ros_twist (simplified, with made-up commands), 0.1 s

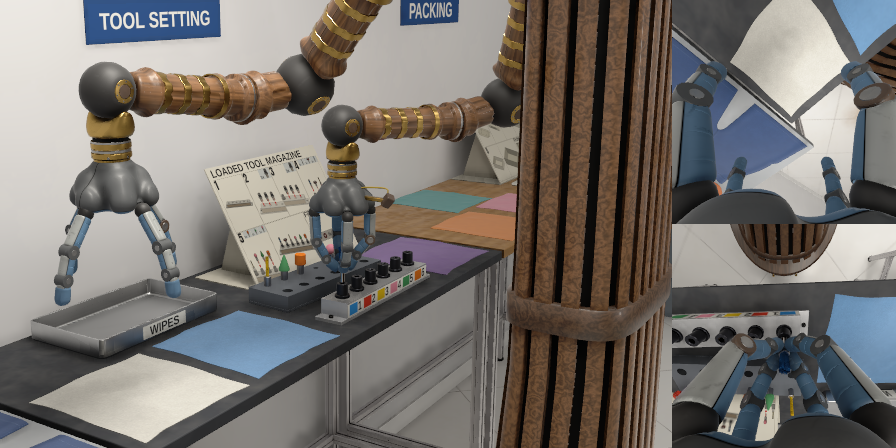R 406 -9 114, 0 0 -100, 73 69 0, 9, tips 0 -14 178, 14 0 179, 0 14 179, -14 0 178. L 438 569 231, 0 0 -100, 0 -100 0, 195, tips 0 110 179, 110 0 179, 0 -110 179, -110 0 179. Base. Camera -584 1523 648, 53 -81 -24, -84 -55 0

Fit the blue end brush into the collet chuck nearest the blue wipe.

right_twist: {linear: {x: 0.001, y: 0.001, z: -0.026}, angular: {x: 0.00, y: 0.00, z: 0.00}}
right_gripper: {position: 0.000}
right_thumb: {thumb_x: 0.000, thumb_y: 0.000, thumb_z: 0.000}
right_index: {index_x: 0.000, index_y: 0.000, index_z: 0.000}
right_middle: {middle_x: 0.000, middle_y: 0.000, middle_z: 0.000}
right_ring: {ring_x: 0.000, ring_y: 0.000, ring_z: 0.000}
left_twist: {linear: {x: 0.000, y: 0.000, z: 0.000}, angular: {x: 0.00, y: 0.00, z: 0.00}}
left_gripper: {position: 0.195}
left_thumb: {thumb_x: 0.000, thumb_y: 0.000, thumb_z: 0.000}
left_index: {index_x: 0.000, index_y: 0.000, index_z: 0.000}
left_middle: {middle_x: 0.000, middle_y: 0.000, middle_z: 0.000}
left_ring: {ring_x: 0.000, ring_y: 0.000, ring_z: 0.000}
cmd_vel: {linear: {x: 0.000, y: 0.000}, angular: {z: 0.00}}
